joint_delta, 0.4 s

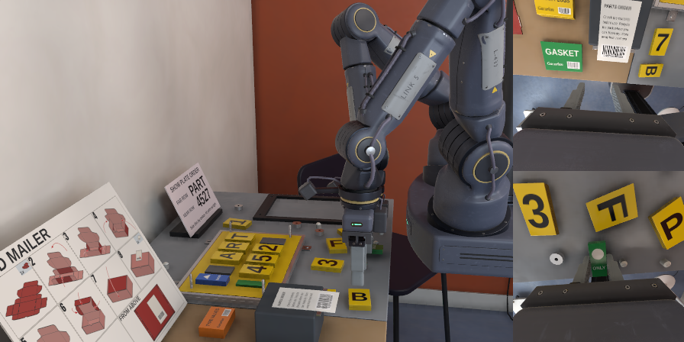R joints -30 59 6 127 -77 22 -67, 267 -12 826, 0 0 -100, -1 -100 0, 29. L joints 22 7 -19 128 -23 35 -23, 262 401 957, 0 0 -100, -1 -100 0, 51. Torso joints 574. Base. Camera 202 1341 1413, 23 -93 -28, -97 -23 -4

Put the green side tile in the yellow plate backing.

R565486618376680648293471 B500500500
